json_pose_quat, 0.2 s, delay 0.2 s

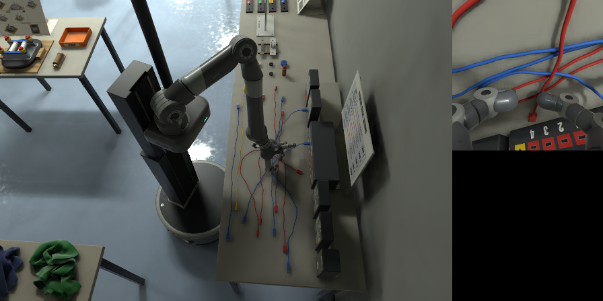R 511 190 20, 45 6 -89, 13 98 12, 22, tips 0 -24 158, 30 122 159, 0 22 160, -30 124 157. Base. Camera 731 -588 1507, -30 42 -86, 89 45 -8
{"arm": {"position": [0.511, 0.190, 0.020], "rotation": [0.227, 0.076, 0.970, 0.046], "gripper": 0.022, "thumb": [0.000, -0.024, 0.158], "index": [0.030, 0.122, 0.159], "middle": [0.000, 0.022, 0.160], "ring": [-0.030, 0.124, 0.157]}, "base": [0.000, 0.000, 0.000]}

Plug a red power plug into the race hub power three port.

{"arm": {"position": [0.511, 0.190, 0.052], "gripper": 0.021, "thumb": [0.000, -0.023, 0.158], "index": [0.030, 0.126, 0.156], "middle": [0.000, 0.021, 0.160], "ring": [-0.030, 0.126, 0.157]}}
